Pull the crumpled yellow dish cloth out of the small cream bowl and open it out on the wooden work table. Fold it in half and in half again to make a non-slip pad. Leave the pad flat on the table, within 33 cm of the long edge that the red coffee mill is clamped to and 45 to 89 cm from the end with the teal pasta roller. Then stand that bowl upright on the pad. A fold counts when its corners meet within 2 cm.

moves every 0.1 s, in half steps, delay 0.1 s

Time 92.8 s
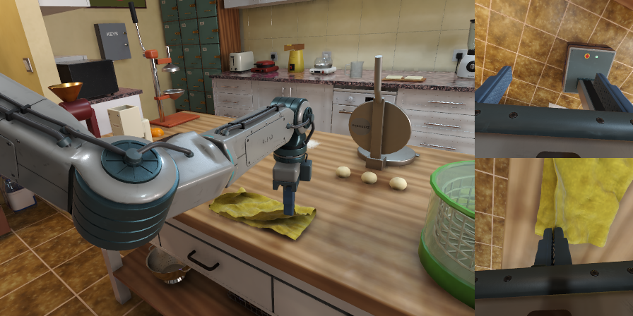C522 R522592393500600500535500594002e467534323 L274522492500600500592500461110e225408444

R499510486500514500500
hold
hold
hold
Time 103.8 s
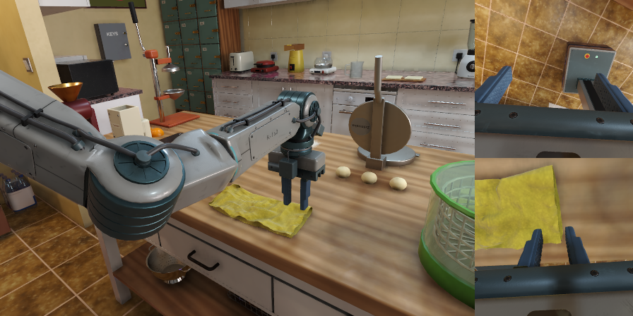C522 R527590397500600500579500439030e467536329 L274523493500600500592500461110e225408444

R502500496
hold
hold
R498506500
R496518500500498500500
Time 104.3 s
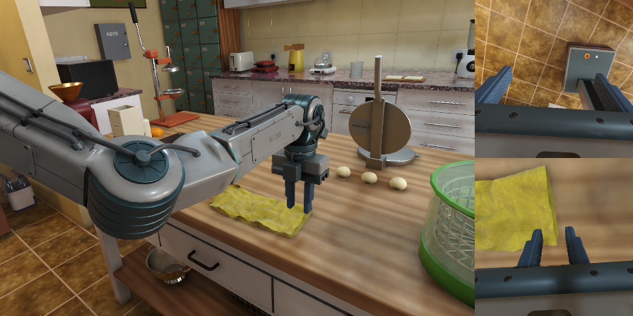C522 R528590396500600500579500439030e467537329 L274522493500600500592500461110e225408444

R494536501
R494548503498496500500
R494550501
R494542501
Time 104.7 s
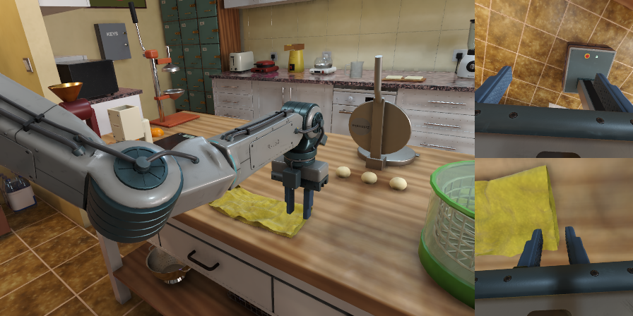C522 R528595397500600500580500440030e465539331 L274522493500600500592500461110e225408444

R496532500
R498526500
hold
R498506498
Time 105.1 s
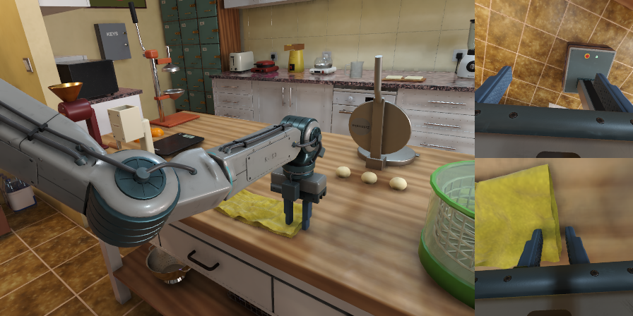C522 R528602397500600499580500440030e463543333 L274523493500600500592500461110e225408444

hold
hold
hold
R498502498500500500470
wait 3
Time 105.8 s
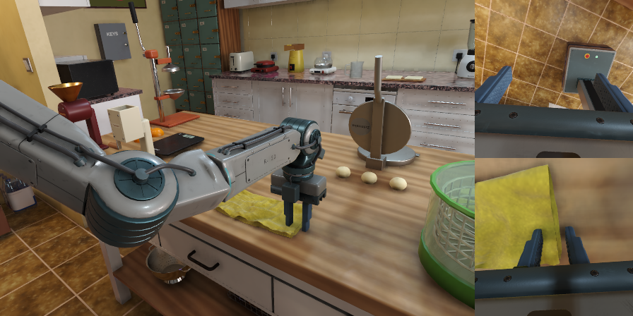C522 R528603397500600500580500440030e463543333 L274523493500600500592500461110e226408444

hold
hold
hold
hold
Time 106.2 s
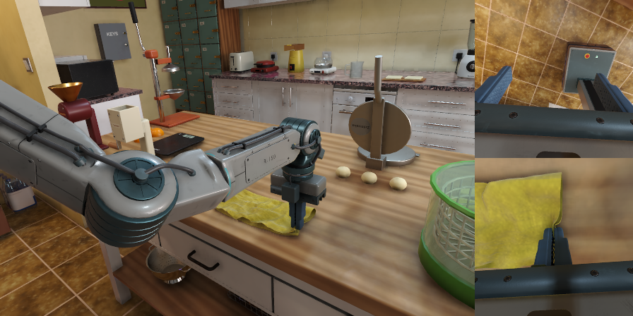C522 R528603397500600500580500440002e463543333 L274523493500600500592500461110e226408444

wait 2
R498488498
R496472500
R496458500
R494454501
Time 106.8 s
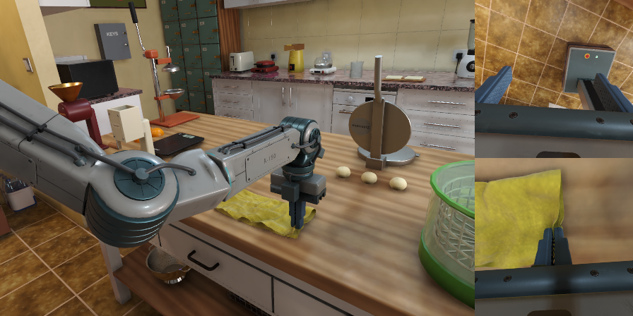C522 R527602397500600499580499440002e464542333 L274523493500600500592500461110e226408444

R496464498
hold
hold
hold
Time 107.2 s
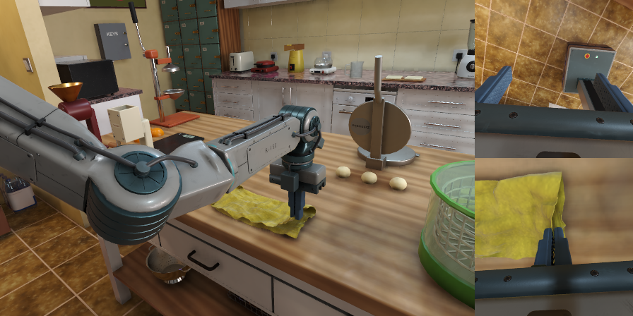C522 R527596397500600499580500440002e465540331 L274522493500600500592500461110e225408444

R498496500
hold
R498502498502500500500
R500512496
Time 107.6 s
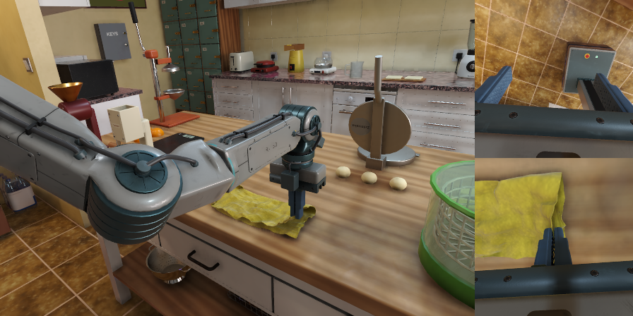C522 R527596398500600499580500440002e465540331 L274523493500600500592500461110e225408444

R501520494
R504526496
R504522496
R502514498
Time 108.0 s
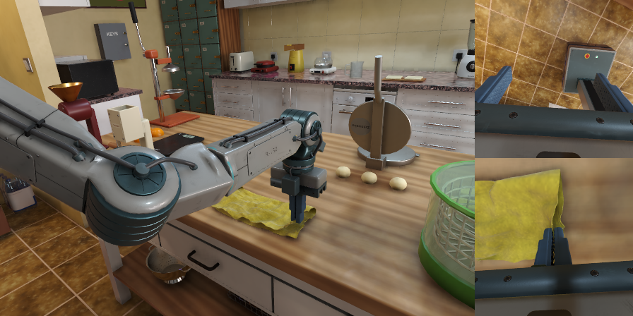C522 R528599397500600500580500440002e464541332 L274522493500600500592500461110e225408444

hold
hold
hold
R498496498500500500524
hold
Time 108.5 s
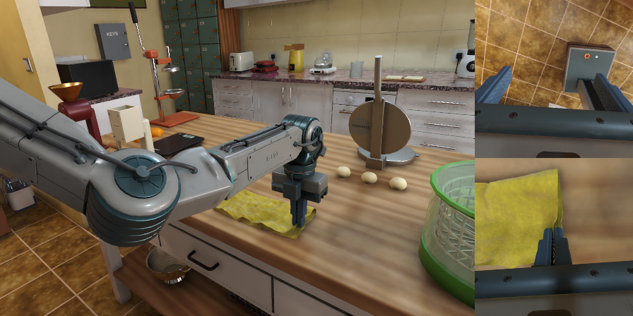C522 R528601397500600500580500440002e464542332 L274522493500600500592500461110e225408444

hold
hold
hold
hold
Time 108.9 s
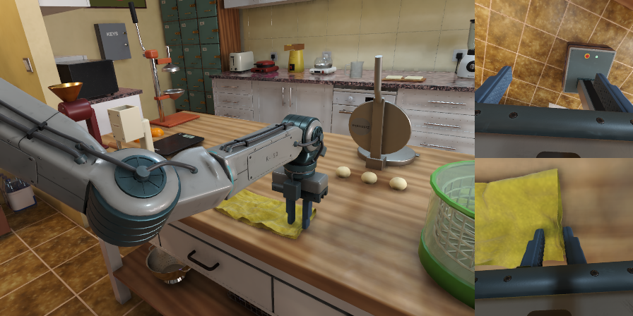C522 R528601397500600500580500440026e464542333 L274523493500600500592500461110e225408444

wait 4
R500496498
R509496491
R519490486
R518470484
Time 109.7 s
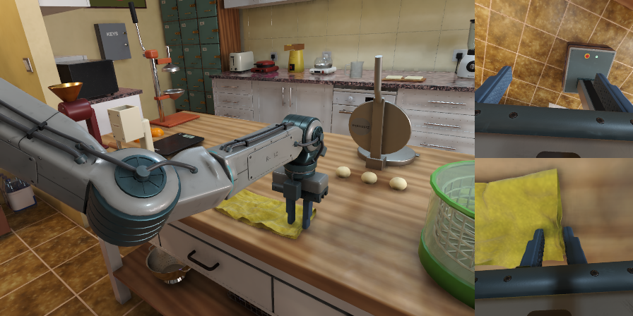C522 R529601397500600500580500440026e464542333 L274523493500600500592500461110e225408444

R513448489
R500438496
R492442503
R488460503
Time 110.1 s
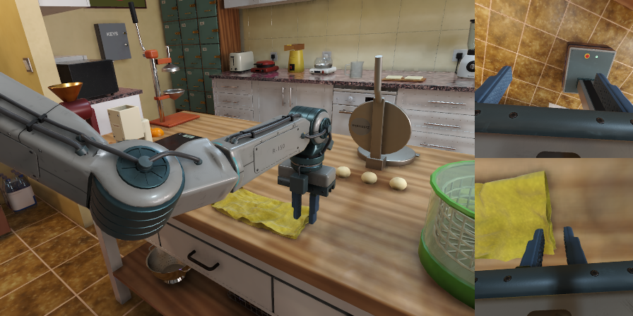C522 R531595395500600500580500440026e466538331 L274522493500600500592500461110e225408444

hold
R496490500
hold
hold
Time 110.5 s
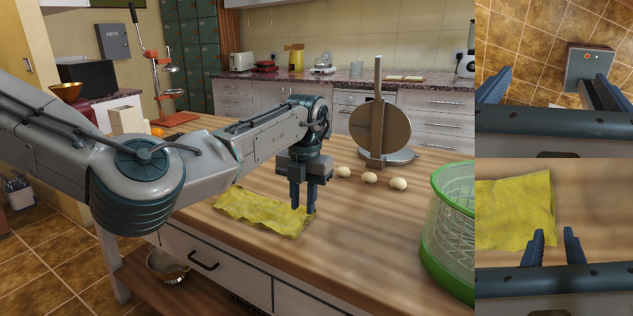C522 R530590395500600500580500440026e467536330 L274523493500600500592500461110e225408444

R498508500502500502506
R496520502502500504500
R495536507505498506500
R495548511505498506500
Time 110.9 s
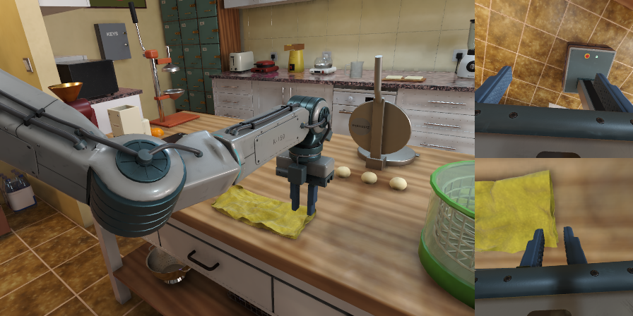C522 R530592396499600501580501440026e467537331 L274522493500600500592500461110e226408444

R495550509505498506500
R495544507
R496532502502498502500
R496524500
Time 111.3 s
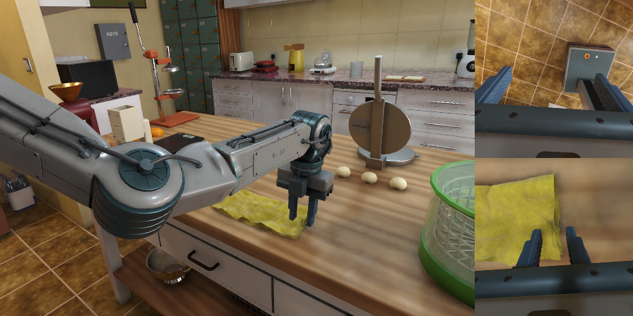C522 R530600397496600503581505441032e465541334 L274523493500600500592500461110e225408444

R498514498
hold
hold
hold
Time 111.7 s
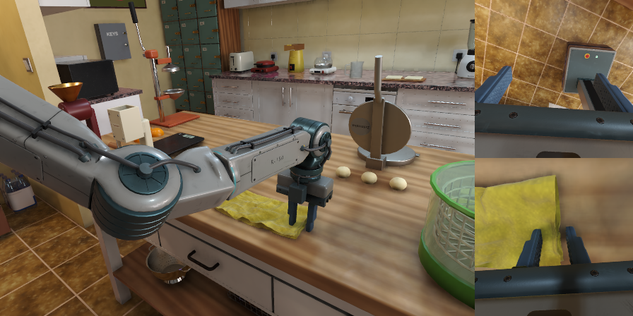C522 R530603397496600504581506442032e464542336 L274522493500600500592500461110e225408444

hold
R498504498500500500468
hold
hold
hold
